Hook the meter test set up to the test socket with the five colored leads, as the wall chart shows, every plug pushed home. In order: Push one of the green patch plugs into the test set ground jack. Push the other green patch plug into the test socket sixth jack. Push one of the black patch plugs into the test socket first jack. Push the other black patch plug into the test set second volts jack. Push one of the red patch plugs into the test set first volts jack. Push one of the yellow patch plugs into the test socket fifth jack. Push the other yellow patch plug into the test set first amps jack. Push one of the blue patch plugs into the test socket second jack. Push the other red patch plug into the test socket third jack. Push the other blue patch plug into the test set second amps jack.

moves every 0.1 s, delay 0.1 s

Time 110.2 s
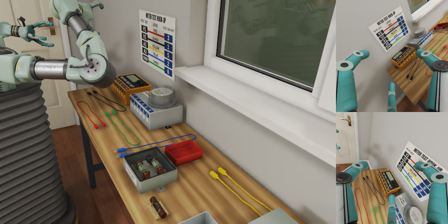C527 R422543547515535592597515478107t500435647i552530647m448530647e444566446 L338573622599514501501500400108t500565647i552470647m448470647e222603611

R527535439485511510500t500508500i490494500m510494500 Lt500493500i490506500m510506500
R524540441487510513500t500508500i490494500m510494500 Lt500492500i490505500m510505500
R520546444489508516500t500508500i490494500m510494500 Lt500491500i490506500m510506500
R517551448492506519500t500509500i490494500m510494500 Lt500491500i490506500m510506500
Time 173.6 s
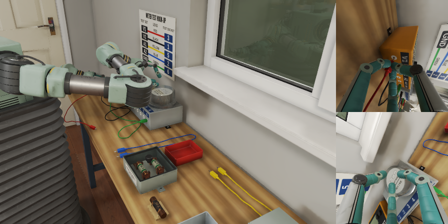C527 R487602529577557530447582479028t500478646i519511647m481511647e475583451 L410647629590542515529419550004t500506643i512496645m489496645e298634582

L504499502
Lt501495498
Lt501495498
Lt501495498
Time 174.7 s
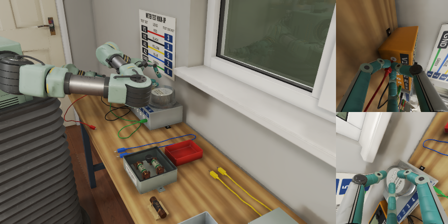C527 R487602529577557530447582479028t500478646i519511647m481511647e475583451 L411647629589542516529418550004t500505643i512496645m489496645e300633582

L507498504t501496498
L507498504t501497498m524506485
L508498505t501497498
L509498505t501497499
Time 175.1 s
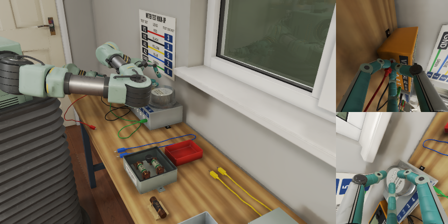C527 R487602529577557530447582479028t500478646i519511647m481511647e475583452 L412647630589542515530419550004t500505643i512495645m489496645e301633582

L510498505t501498499
L508498504t501498499
Lt501498499
L506498503t501499500
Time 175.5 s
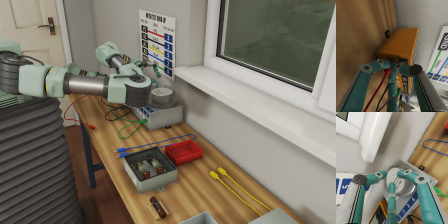C527 R487602529577557530447582479028t500478646i519511647m481511647e475583452 L413647631589542515530419550004t500504643i511494645m488495645e303632583

Lt501499500
Lt501499500
L506498502t500491494i480512487m522511486
L505498502t500493495i485509490m517509490
L502498500t500498499i494503497m506503497
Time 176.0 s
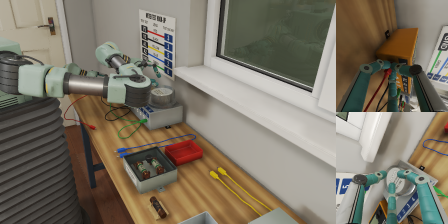C527 R487602529577557530447582479028t500478646i519511647m481511647e475583452 L413647631589542515530419550003t500504642i510494644m487495645e303632583

L497499498t500502501i501499500m500498500
L496499497t500504502i502499500m499497500
L494498497t500506502i502499500m498497500
L487490497t500506501i503498500m497497500
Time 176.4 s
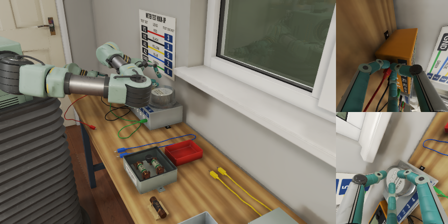C527 R487603530577557530447582479028t500478646i519511647m481511647e475583451 L414647631590542516529418550008t500505643i513493645m485495645e303633583

L476481498t500512502i507495501m494494501
L463472500500500501500t500512502
L453469501t500509502i503498501m498498501
L445469501499500502500t500505502i501500501m500500501
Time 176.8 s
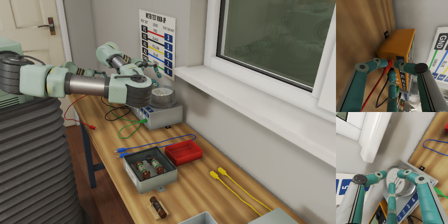C527 R487602529577557530447582479028t500478646i519511647m481511647e475583451 L407642631589542516529418550026t500518645i519489645m480489646e294630584

L441471499499500502500
L439472496m501500500e447483499
L439475493t500501500
L445480492500501499500
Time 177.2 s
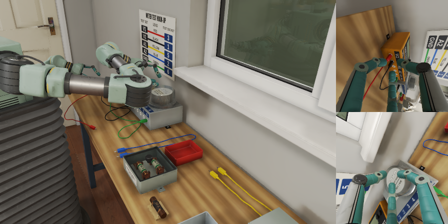C527 R487602529577557530447582479028t500478646i519511647m481511647e475583451 L392635631589544516531419551028t500521647i519489646m481489647e282626585

L453485492501501498500
L468490494
hold
hold
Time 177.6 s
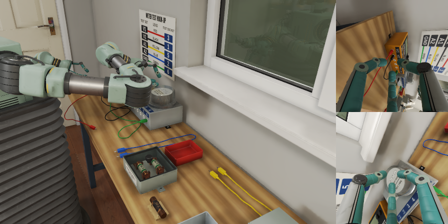C527 R487602529577557530447582479028t500478646i519511647m481511647e475583451 L377630629589543516530419550028t500522646i519489646m481489647e268623582

L498498499500500499500
hold
hold
hold
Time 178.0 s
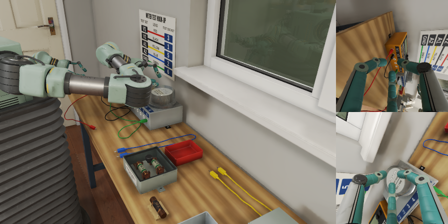C527 R487602530577557530447582479028t500478646i519511647m481511647e475583452 L375630629589542516529418550028t500522646i519489646m481489647e266622581

B497495503
B492487509
B485477517
B479468524
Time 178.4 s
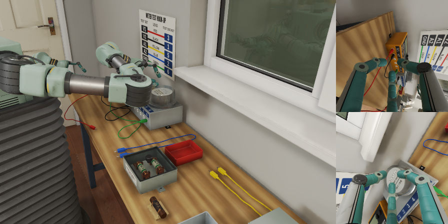C527 R487602530576557531448582478028t500478646i519511647m481511647e476583451 L374630628589542516529419551028t500522646i519489646m481489647e266622578

L500496495 B474458530
B469451535
B466445539
B464441543
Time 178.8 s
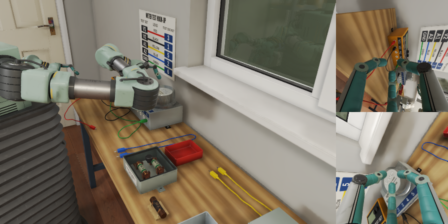C527 R488602523574557537449582475028t500478646i519511647m481511647e483583443 L367630612588542523525418552028t500522646i519489646m481489647e263622555

B463438545
B462437546
B462438544
B463441543
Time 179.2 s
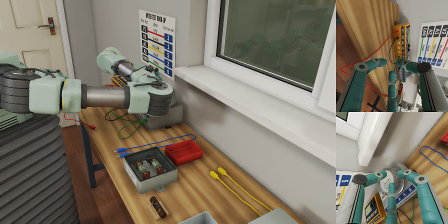C527 R489602514569557545453582469028t500478646i519511647m481511647e494583435 L359630588584542534518418555028t500522646i519489646m481489647e262622519

B466445540
B470451536
B474458530
B479467524
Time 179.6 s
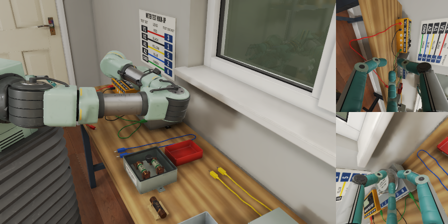C527 R492602505563557553457582464028t500478646i519511647m481511647e505583428 L354629565580542543512418556028t500522646i519489646m481489647e266622485

B485477517
B491487510
hold
hold
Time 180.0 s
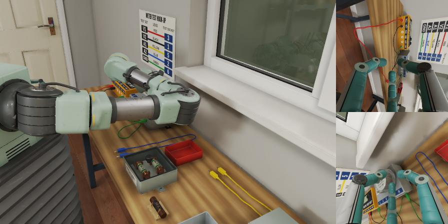C527 R494603502560557556458582461028t500478646i519511647m481511647e510583425 L353629554578542547509418557028t500522646i519489646m481489647e269622470

hold
hold
hold
R506505490500495501500
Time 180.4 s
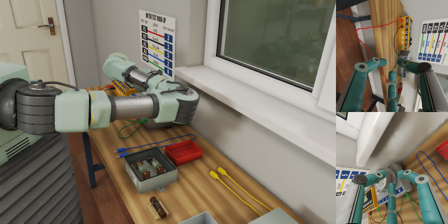C527 R493602502560557556459582461028t500478646i519511647m481511647e511583425 L353630554578542547509418557028t500522646i519489646m481489647e269622469

R512513483499489501500
R522525470499483501500
R531532459499480501500
R536536450500478501500
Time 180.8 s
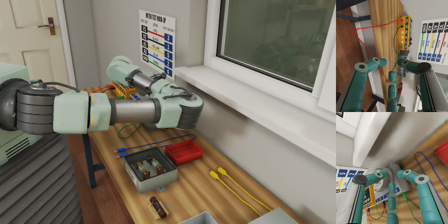C527 R496606499555558560461581457028t500478646i519511647m481511647e514586417 L353630554578542547509418557028t500522646i519489646m481489647e269622469

R539537446500478500500
R539536444500478500500
R538534443500479500500
R539533442501480500500
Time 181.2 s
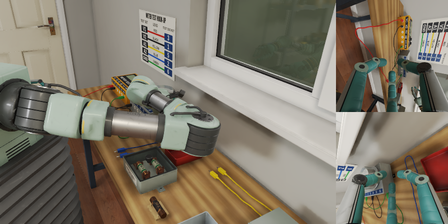C527 R508619483540559570471581449028t500478646i519511647m481511647e519581376 L353630554578542547509418557028t500522646i519489646m481489647e269622469

R539532441501481500500
R541531441501481500500
R542529441501481500500
R543527441501481500500
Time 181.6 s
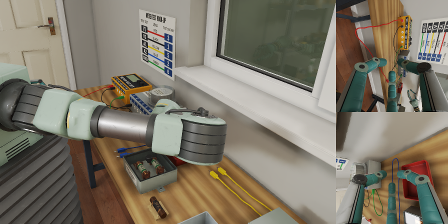C527 R518628468528558576480581445028t500478646i519511647m481511647e516570358 L353630554578542547509418557028t500522646i519489646m481489647e269622469

R544527440501481500500
R545526440500480501500
R547526440499479501500e493502485
R548526443499477501500e500509498
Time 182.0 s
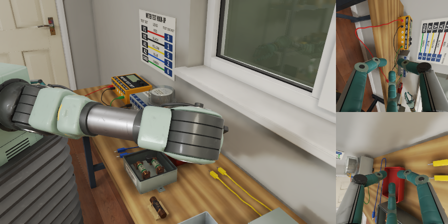C527 R533637450511557581493582443028t500478646i519511647m481511647e511562346 L353630554578542547509418557028t500522646i519489646m481489647e269622469

R548524447499476501500
R539520459499477501500
R528516471499480500500
R515510484499486500500
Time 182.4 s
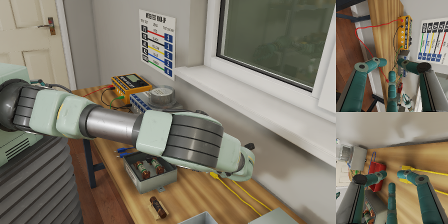C527 R545643436494558581505581442028t500478646i519511647m481511647e512565348 L353630554578542547509418557028t500522646i519489646m481489647e269622469

R506505492
hold
hold
hold
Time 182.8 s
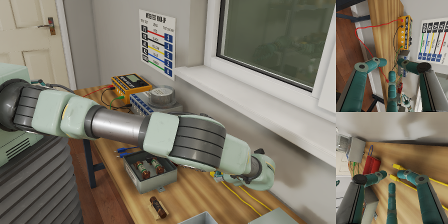C527 R549647432484559579512581442028t500478646i519511647m481511647e514568352 L353630554578542547509418557028t500522646i519489646m481489647e269622469

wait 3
R499498500
R498498501
hold
hold
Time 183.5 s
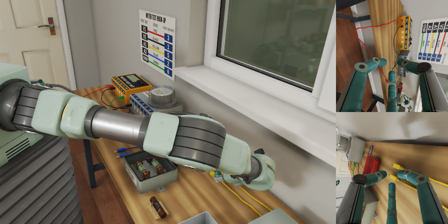C527 R549647432484559579512581442028t500478646i519511647m481511647e514568352 L353630554578542547509418557028t500522646i519489646m481489647e269622469

hold
hold
R493502503
R486506507500499500500
R482510510
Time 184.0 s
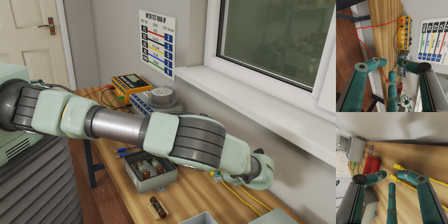C527 R548647433484559579512581442028t500478646i519511647m481511647e514568352 L353630554578542547509418557028t500522646i519489646m481489647e269622469

R482513511500498500500
R487515509
R491516507
R495515504
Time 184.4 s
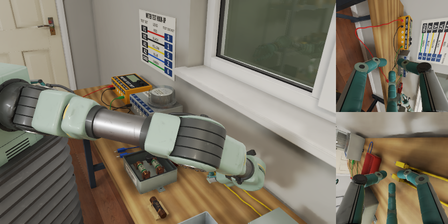C527 R543652436482559579513581442028t500478646i519511647m481511647e515570354 L353630554578542547509418557028t500522646i519489646m481489647e269622469

R497512502
R498508501
hold
hold
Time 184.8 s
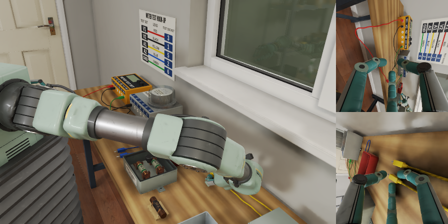C527 R543655437483559579513581443027t500478646i519510647m481510647e515572356 L353630554578542547509418557028t500522646i519489646m481489647e269622469

hold
hold
R499501500t500504500i495498500m505498500
R499502500
Rt500504500i495498500m505498500
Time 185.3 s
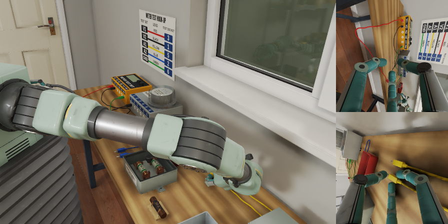C527 R543655437482559579513581443020t500481646i516508647m485508647e515572356 L353630554578542547509418557028t500522646i519489646m481489647e269622469

R499501499t500504500i495498500m505498500
Rt500504500i495499500m505499500
Rt500504500i499502500m500502500
Rt500504500
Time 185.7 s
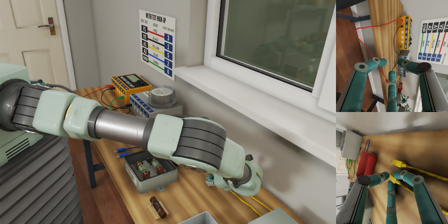C527 R543656437482559579513581443013t500485646i514505647m487505647e515572356 L353630554578542547509418557028t500522646i519489646m481489647e269622469

R499497500500501500500t500504500
R498487502501505499500t500503498i492498497m508497497
R497475505502511497500t500507495i484493492m516493492
R494464512503517495500t500512492i478489486m523489486
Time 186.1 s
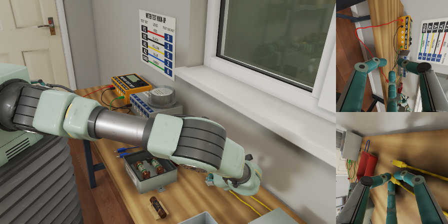C527 R543654437486559580511581442007t500491644i512505646m487504646e515571354 L353630554578542547509418557028t500522646i519489646m481489647e269622469

R490459519503522494500t500511493i477489485m524490485
R485460524503523493500t500509495
R481465527503523494500i478491486
R477470529502522494500
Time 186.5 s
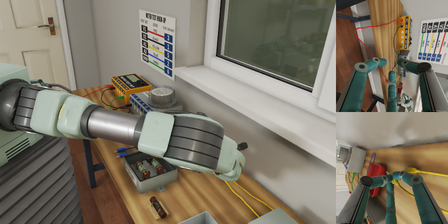C527 R541644443505556582505582443004t500494642i511503645m488502646e512566348 L353630554578542547509418557028t500522646i519489646m481489647e269622469

R472472534502521494500e496521492
R467472539501521493500m524493485e502522506
R462471545502521492500i477492486
R459469549502522491500
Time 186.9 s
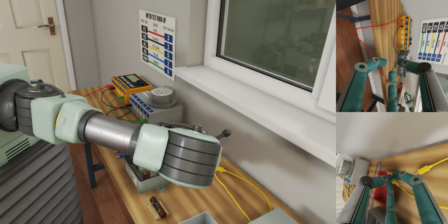C527 R533636453525555580497583444004t500494643i511503645m488502646e510570344 L353630554578542547509418557028t500522646i519489646m481489647e269623469

R454470552502521490500
R451472553502520490500
R448476554502518491500t500507496
R445478555501517491500
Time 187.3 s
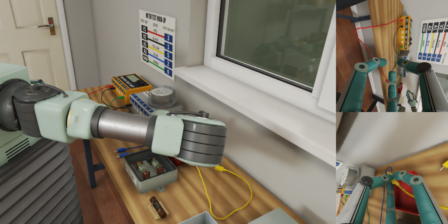C527 R521629468546551573493584446004t500494642i511503645m488502646e517573361 L353630554578542547509418557028t500522646i519489646m481489647e269622469

R443482556500516492500e500503636
R440485556500515492500e485508639
R439489556499514492500m525494485e472511634
R438492556499513492500e457511629
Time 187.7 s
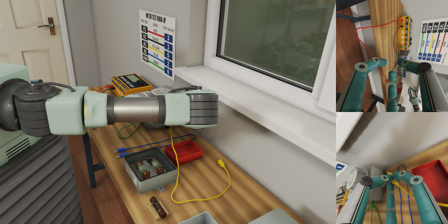C527 R505624485561546565490585448004t500494643i511503645m488502646e520573397 L353630554578542547509418557028t500522646i519489646m481489647e269622469

R437496556498513493500e447509620
R435500555498512494500i477492486e436504612
R434505554497512496500e425491605
R434510552496512497500e417480596
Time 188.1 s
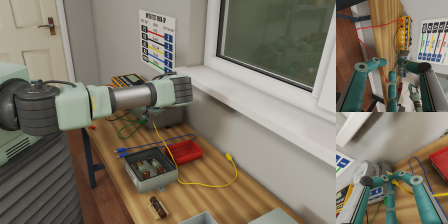C527 R487623501572543555489584448004t500494642i511503645m488502646e507576433 L353630554578542547509418557028t500522646i519489646m481489647e269622469

R436516550496513498500e409479586
R439523547495513499500
R445534542495515501500
R452545538494517503500m526494485
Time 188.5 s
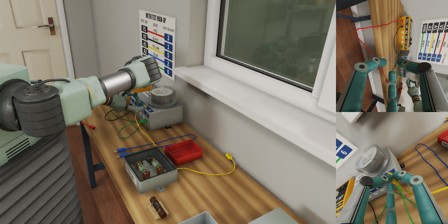C527 R467630518580544541484582445004t500494642i511503645m488502646e476572465 L352630554578542547509418557028t500522646i519489646m481489647e268623469

R468551530493518504500
R484550522493517505500m526494484
R497537513495513504500t500507497
Ri476493485
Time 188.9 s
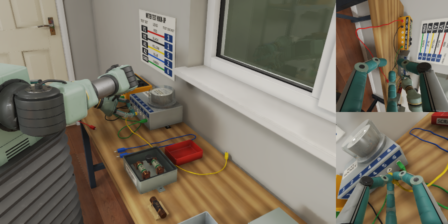C527 R459643525584548525472578444004t500494642i511503645m488503646e461581471 L352630554578542547509418557028t500522646i519489646m481489647e268623469

R503510501
Rm526494484
Rt500506496i476492485
hold
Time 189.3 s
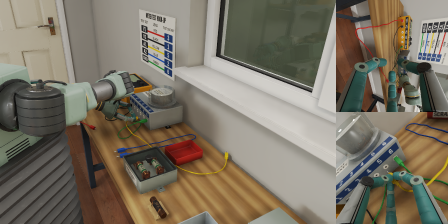C527 R460647526584550520468576444004t500494643i511504645m488503646e457587471 L353630554578542547509418557028t500522646i519489646m481489647e268623469

Rm526495484
R503498500501503499500t500507496i475492484m528494482
R506497501501507498500i474491483
R509497503502509497500
